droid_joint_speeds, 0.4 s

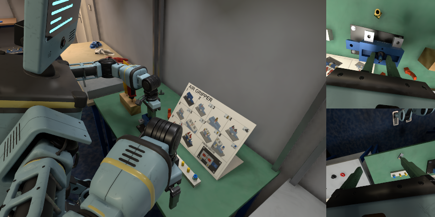R joints 64 110 -31 133 -70 90 -150, 276 -439 1085, 0 0 -100, 0 100 0, 110. L joints 105 10 -87 84 84 -91 73, 494 -5 960, 0 -1 -100, 1 100 -1, 32. Torso joints 455. Base. Camera 109 -680 1578, 46 67 -58, 84 -54 3

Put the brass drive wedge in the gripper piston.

[0.00, 0.00, 0.00, 0.00, 0.00, 0.00, 0.00, 0.00, 0.15, -0.01, 0.11, 0.05, 0.15, -0.16, 0.06, 0.71, 0.001, 0.000, 0.000, 0.000]
